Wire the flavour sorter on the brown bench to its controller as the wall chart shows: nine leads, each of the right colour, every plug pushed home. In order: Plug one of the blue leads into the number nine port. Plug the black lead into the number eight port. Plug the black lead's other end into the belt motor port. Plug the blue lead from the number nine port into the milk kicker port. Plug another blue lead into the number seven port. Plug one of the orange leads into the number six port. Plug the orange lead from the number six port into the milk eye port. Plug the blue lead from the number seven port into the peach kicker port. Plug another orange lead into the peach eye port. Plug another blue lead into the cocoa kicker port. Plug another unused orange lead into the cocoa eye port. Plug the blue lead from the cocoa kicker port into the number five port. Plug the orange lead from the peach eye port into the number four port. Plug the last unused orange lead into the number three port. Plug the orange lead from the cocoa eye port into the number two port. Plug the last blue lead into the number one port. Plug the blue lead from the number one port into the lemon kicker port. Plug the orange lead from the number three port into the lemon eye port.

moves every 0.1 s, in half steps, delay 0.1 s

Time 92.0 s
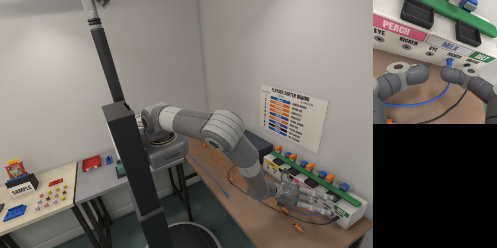C527 R607691415584551520542462418013t500481658i530625657m500517660r470624657e513568374

R448464581508484508500
R449466585508484508500
R451468586506484508500
R450472588506484508500
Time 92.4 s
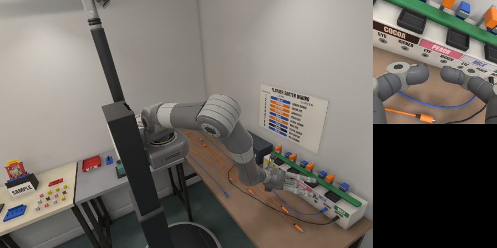C527 R595682433578554532554470421013t500481658i530625657m500517660r470624657e511557376

R452476588506482508500
R452478588506482508500
R452478588504482509500
R452480590502482509500
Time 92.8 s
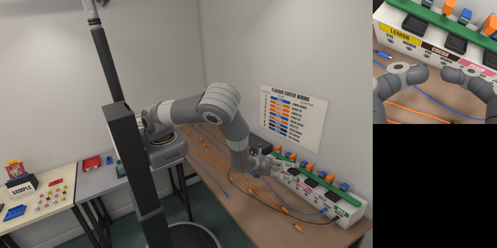C527 R585677452570557543564476427013t500481658i530625657m500517660r470624657e513551381

R453482593502482507500
R454484591502480507500
R454486589502480507500e525480544
R456486591502480507500e530482550
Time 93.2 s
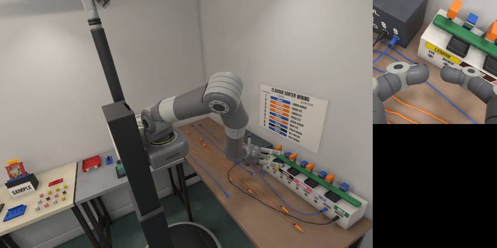C527 R574673473560560553575481437013t500481658i530625657m500517660r470624657e517546388

R453488595500480506500e530486550
R455488593498480506500e529488552
R456490591500480506500e530490556
R456490591501478504500
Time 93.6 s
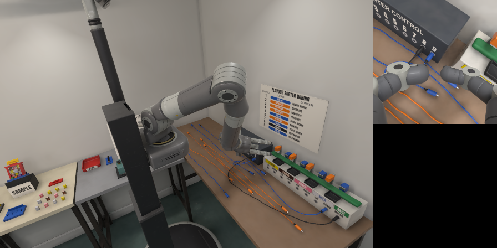C527 R563670493548563561584485448013t500481658i530625657m500517660r470624657e524542400

R455494593499478504500
R455494593499478504500
R455494593499478504500
R456494591498478501500
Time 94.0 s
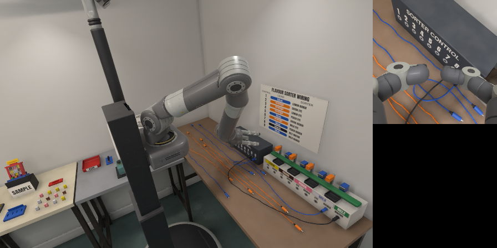C527 R553668514536564568592488463013t500481658i530625657m500517660r470624657e531541414

R455494593498476499500
R455496595498476501500
R457498594498476501500
R457498594498474499500
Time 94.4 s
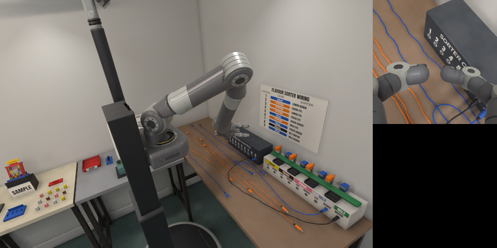C527 R543668535523566572597488480013t500481658i530625657m500517660r470624657e536540431

R455500593500474500500
R455500593501474498500
R458502592499474498500
R457502594499474498500
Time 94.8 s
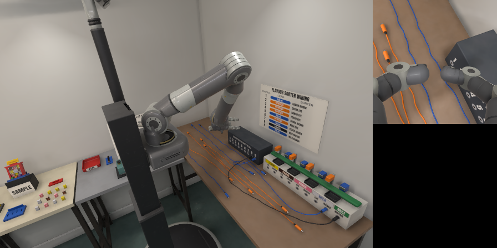C527 R533668556509566574599487500013t500481658i530625657m500517660r470624657e539543447

R457502594501474498500
R455504593501478496500
R457504594501486498500
R455504595e477504597
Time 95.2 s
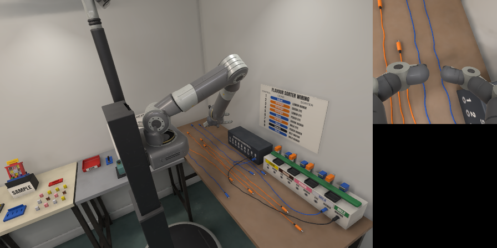C527 R523669577496566575597485518013t500481658i530625657m500517660r470624657e539547463

R455506593501498498500e465498604
R456506591501500498500
R456506591
R455508593
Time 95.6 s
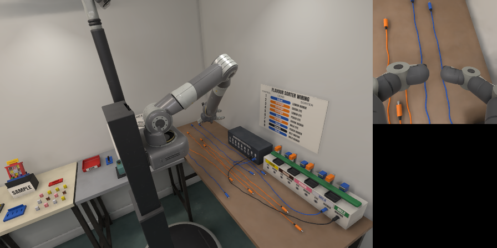C527 R513670598493566575596485522013t500481658i530625657m500517660r470624657e533549485

R455508593
R455510593
R458512592
R458512592
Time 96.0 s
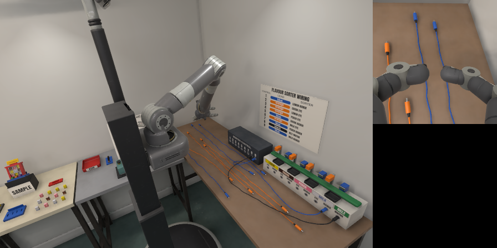C527 R503672619493566574596485522013t500481658i530625657m500517660r470624657e523552504

R456512591
R456512591
R458514590
R462514583
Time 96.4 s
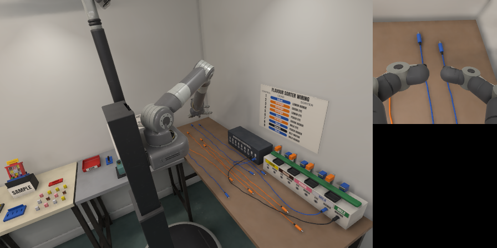C527 R493675640493566574596485522013t500481658i530625657m500517660r470624657e510559520

R467516574
R474516563
R480514550
R488508528
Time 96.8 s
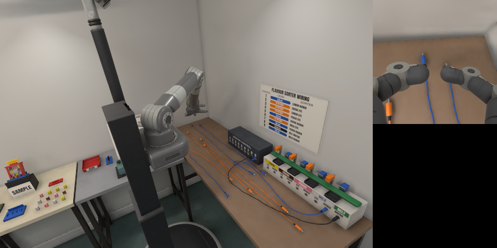C527 R485679657493567574596485522013t500481658i530625657m500517660r470624657e497567531

hold
hold
R502498499
R500502500
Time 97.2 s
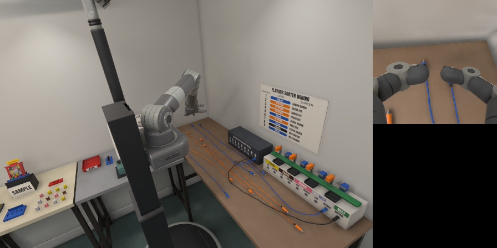C527 R484680660494566575596485521013t500481658i530625657m500517660r470624657e493570534

R500510500e500508500
R501522498e500522500
R500536500e500538500
R500548500e502548501
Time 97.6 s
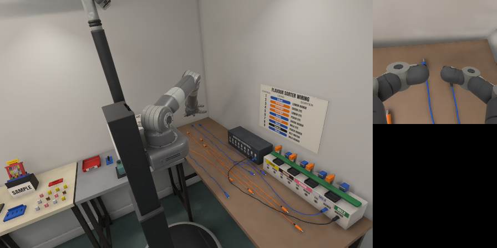C527 R484682660494566575597485521013t500481658i530625657m500517660r470624657e493572534

R500550500e502548501
R502540501e500540500
R500534500e500536500
R500536500e500538500
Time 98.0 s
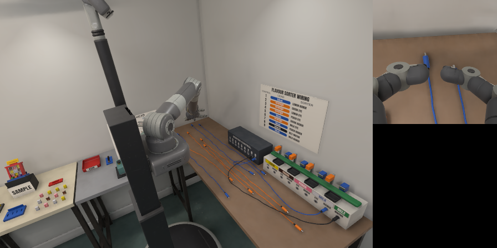C527 R484693660494566575597485521013t500481658i530625657m500517660r470624657e493582534

R501540498e500540500
R501542498e500542500
R500536500e501538498
R500524500e501528498
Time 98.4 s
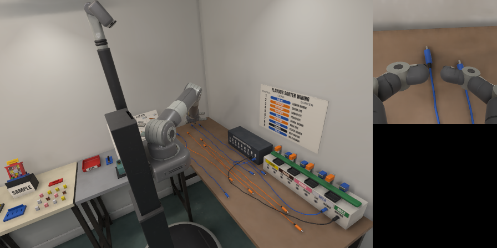C527 R484702660494566575596485521013t500481658i530625657m500517660r470624657e493591534

R500510500e498512499
hold
hold
hold
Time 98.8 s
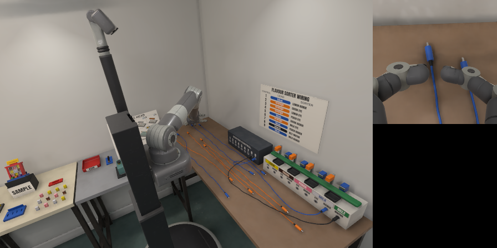C527 R484705661494566575597485521013t500481658i530625657m500517660r470624657e493595534

hold
R498514514
R496530530500498500500
R494538536
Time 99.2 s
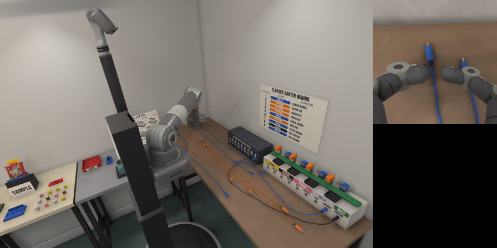C527 R484706662494566575597485521013t500481658i530625657m500517660r470624657e492597534

R495534534
R494528521
R497522510t500505500m500496500
R501514504m500495500
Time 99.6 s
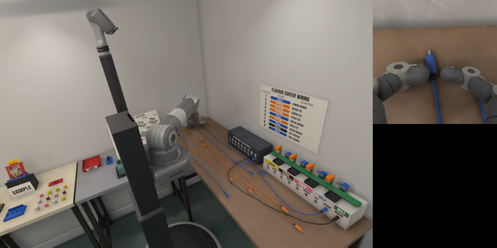C527 R482714668493567574596485522013t500481658i530625657m500517660r470624657e488609538

R500510500t500505500m500495500
Rt500504500m500495500
R501502498t500500499m500498499
R501502498500498500500t500502498i500496503m500494496r500498502
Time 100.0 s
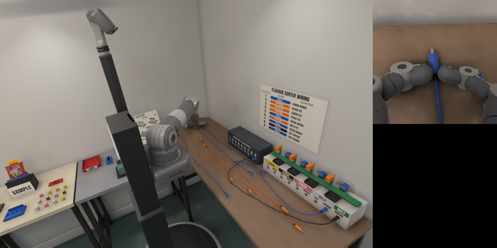C527 R482716669493566574596485522006t500485658i530625657m500514661r470624657e487611538

Rt500504496i500493506m500490494r500494505
Rt500506496i500492506m500490494r500491508
Rt500507496i500492506m500489494r500492507
Ri500492506r500492506
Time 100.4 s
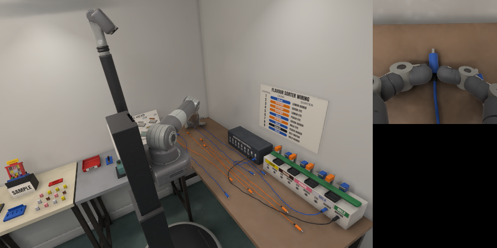C527 R482716669493566574596485523005t500484658i530619662m500513660r470619662e488612538

Ri500492505r500491506
R498500499i500492505r500492506
R496494501i500492505
R498484499i500493504r500496503
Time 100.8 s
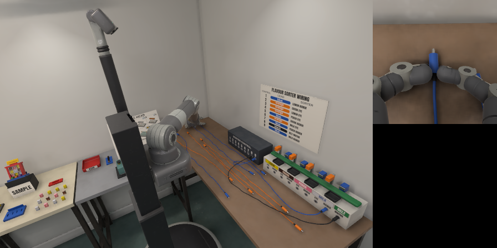C527 R483715669494566575596484523005t500484658i530609668m500513660r470612667e487611538

R505468491i500493504
R512454480i500493504
R518446466
R524444451i500494503m500490495
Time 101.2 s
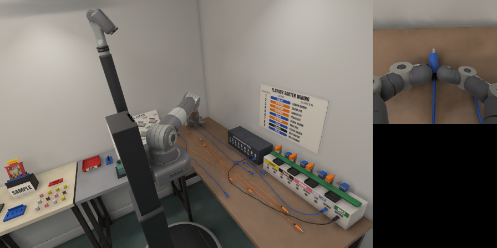C527 R483709667493566575596484523005t500484658i530600673m500513660r470609670e490603536

R532444436
R538444425500502500500
R539448420498510499500
R538452415497518497500
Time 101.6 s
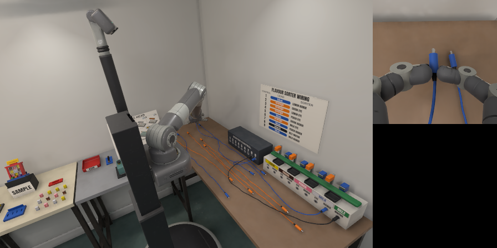C527 R490697653494566575596484522005t500484658i530595676m500513660r470608670e500586528

R539458413495524496500
R543462412495526495500
R544466411493528494500e448414477
R544472409493528494500e443422480
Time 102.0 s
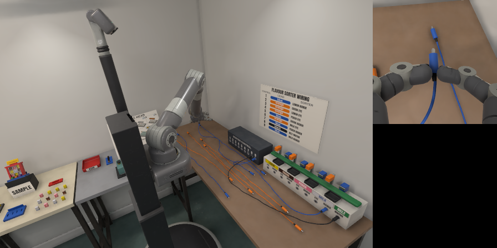C527 R499687634508567573598482506005t500484658i530595676m500513660r470608670e498565520

R544474411495528495500e450434478
R544478409496530493500e455444477
R547482407494530492500e456450479
R545486407493530494500
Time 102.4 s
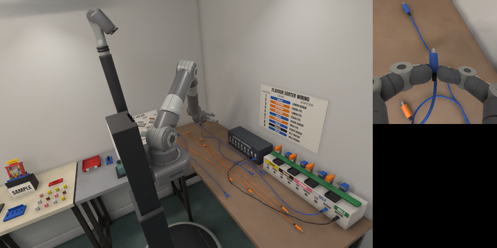C527 R509682614526569568596478486005t500484658i530595676m500513660r470608670e489551514

R547490407493530494500
R547492407494528492500
R547496407496528493500
R547500407496530493500
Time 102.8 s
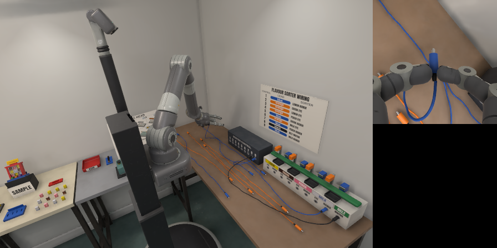C527 R519679593542570558590473467005t500484658i530595676m500513660r470608670e483543509

R549504408494530492500
R546508409493530494500
R546512409495530495500
R549516408496530493500
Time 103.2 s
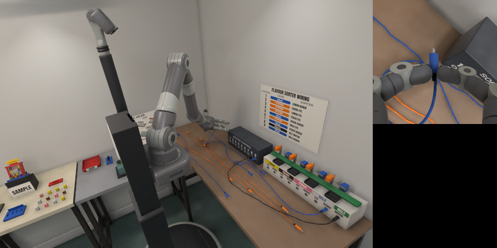C527 R529680573556569545580468450005t500484658i530595676m500513660r470608670e481540507

R548520410496530493500
R548524412496528493500
R548528412493528494500
R548532412493530494500
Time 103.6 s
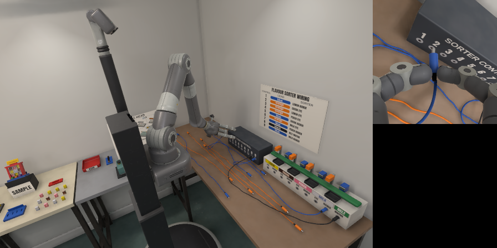C527 R540684552567567530566463435005t500484658i530595676m500513660r470608670e482542508

R548536416496530493500
R547542420496528493500
R546544426495526495500
R542546433495526495500
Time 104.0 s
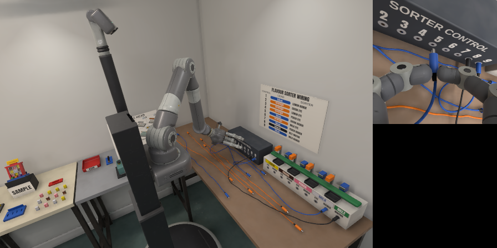C527 R551692533575565512549458424005t500484658i530595676m500513660r470608670e488549514

R538546444495524495500
R533546457497520495500
R527544472497516495500
R519538485499512498500
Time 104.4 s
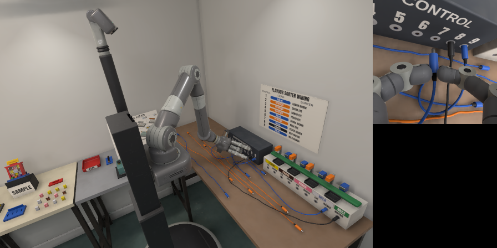C527 R559702520578562497533454417005t500484658i530595676m500513660r470608670e493561520

R510522494
R502506499500502500500
hold
hold
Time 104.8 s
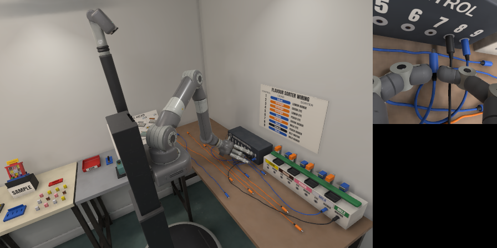C527 R562707518579561492528453416005t500484658i530595676m500513660r470608670e495567522

hold
hold
hold
hold
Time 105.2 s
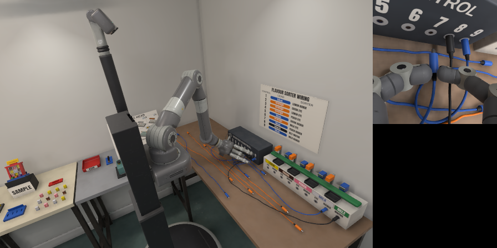C527 R562707518579561492528453416005t500484658i530595676m500513660r470608670e495567522

hold
R509500505501502498500
R518500511501502496500
R519500514501502496500
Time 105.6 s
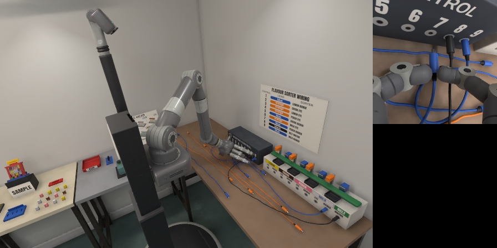C527 R563707519579561492527453416005t500484658i530595676m500513660r470608670e495567523

R518500511501502496500
R514500508
R509500505
R508500502
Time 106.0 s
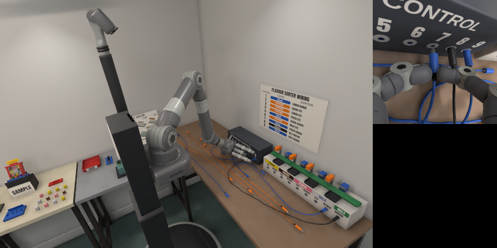C527 R567707521580559491525453415005t500484658i530595676m500513660r470608670e495569523

R508500502501498498500
R506500500503492488500
R503500497506486479500
R501502498507482475500
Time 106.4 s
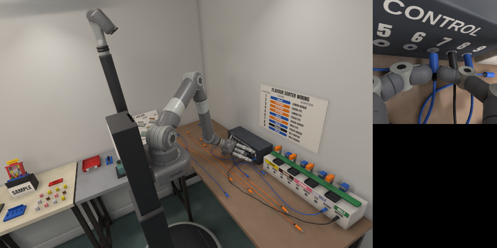C527 R568707522582556494525453415005t500484658i530595676m500513660r470608670e495571524

R501502498509482474500
R501502496509482474500
R501502498507482475500
R502502499504490485500
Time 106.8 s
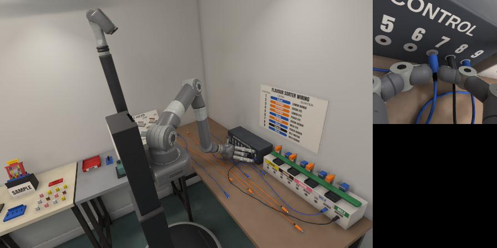C527 R568707521591540508528453416005t500484658i530595676m500513660r470608670e493583531

R504500501
R508500502501500498500
R508500502
R508500502
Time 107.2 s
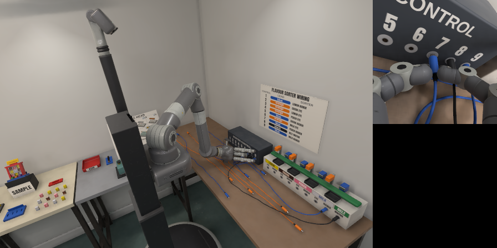C527 R568707522593533514529453416005t500484658i530595676m500513660r470608670e492589533

hold
hold
R504500499t500503498m500494497
R502500499t500500501m500499500
Rt500498500m500502500
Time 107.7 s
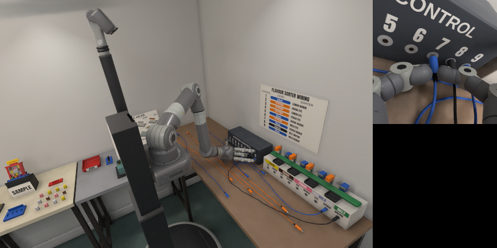C527 R568707522593533514529453416005t500484658i530595676m500513660r470608670e492589533

R501502498499500502500t500497500m500503500
R495504495495502509500t500497500m500504500e511480489
R489506489494506515500t500498500i500504498r500502499
R487506488493506519500i500515492r500508494
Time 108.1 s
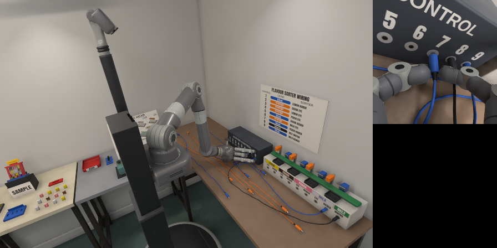C527 R568708521592537512530453417011t500482658i530595676m500516660r470608670e493587532

R488508490493504519500i500517491r500511492
R493504494497504512500i500520487r500508494
Ri500516489
R500500500499500502500i500511491r500505496
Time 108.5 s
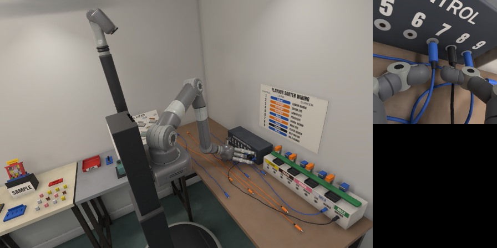C527 R566709519588546507532453418012t500481658i530615665m500517660r470616665e495580529

R500500500t500504500i500507494m500495500r500509492
Rt500505500i500502498
R500500500m500495500
Rt500504500m500495500
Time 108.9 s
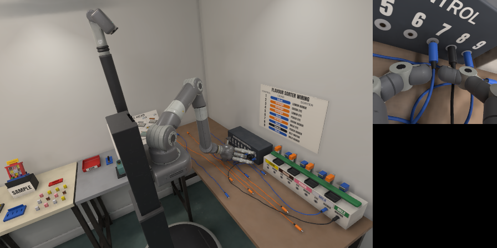C527 R566709519588547507532453418005t500484658i530621660m500513660r470621661e495580529

Rt500504500m500495500
Rt500504500m500495500
Rt500499500m500494499
R502500501t500501499m500496498
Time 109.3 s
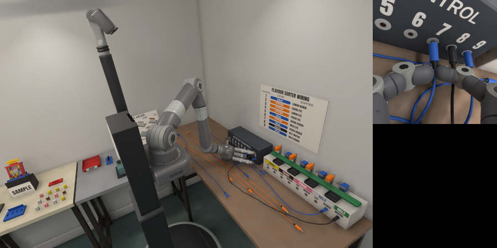C527 R566709519588547507532453418000t500487659i530622660m500510662r470621661e495580529

Rt500504497i500499500m500493495r500501499
Ri500497502m500494496r500498501
Ri500496503m500493496r500497503
Rt500505498i500497502r500496503
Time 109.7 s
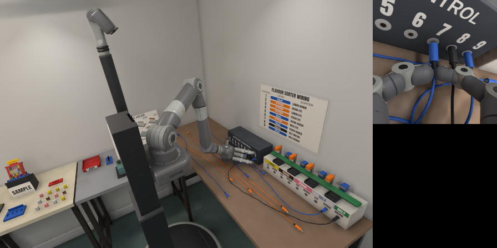C527 R566709519588547508532453418000t500486658i530616664m500509661r470617664e495580529

R502500501t500506497i500499501m500492495r500497502
R504498501i500499501m500491495r500496503
R505498504i500499500r500493505
R511498505t500506497i500498501m500490494r500493505
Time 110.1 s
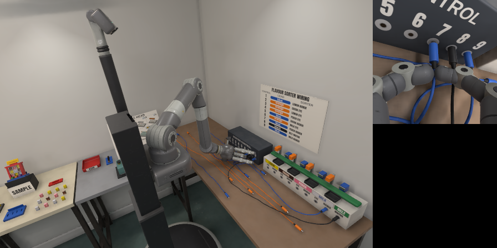C527 R566709519588547507532453418000t500486658i530611668m500509661r470613667e495580529

R517498507i500498501r500495503
R521498508i500494504
R523498508i500493504r500498501
R519498507r500496502
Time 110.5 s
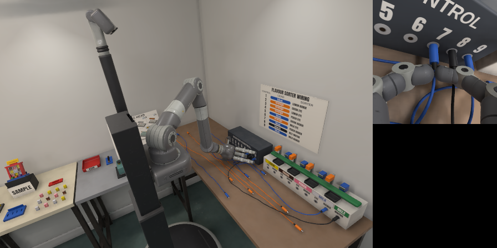C527 R567709520588547508532453418000t500486658i530607671m500510660r470606671e495579528

hold
R515498504i500496502r500496502
Ri500496502r500496502
Rr500496502
R508498502t500504498i500505497m500494497r500504498
R500500500t500499499i500516490m500501499r500516490
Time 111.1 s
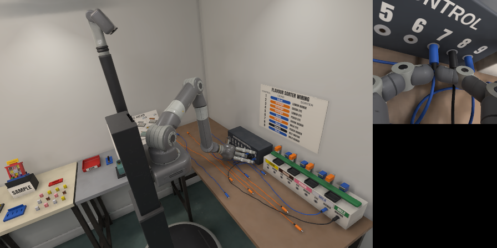C527 R567709520588547508532453418000t500486658i530599675m500510660r470600674e496579528

R494498498t500495500i500522486m500507500r500520486
R490494497i500519486m500508500r500518486
R484480500499498502500t500495501i500512490r500511491
R478464506499496504500t500498500i500506495r500506495
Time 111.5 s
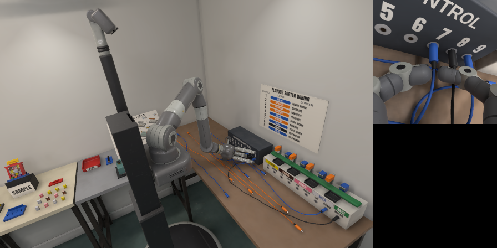C527 R566709520588547507532453418008t500483658i530619662m500515660r470619662e495579528

R470450512497490512500m500500501
R460442516495482517500
R452438524492474521500
R445440534492470523500
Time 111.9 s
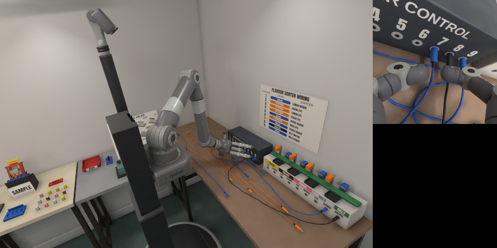C527 R560699522583554513542454422013t500481657i530625657m500517660r470624657e491564522

R440448545492470521500
R437458553493468519500
R437472561493466519500
R438484566493466517500
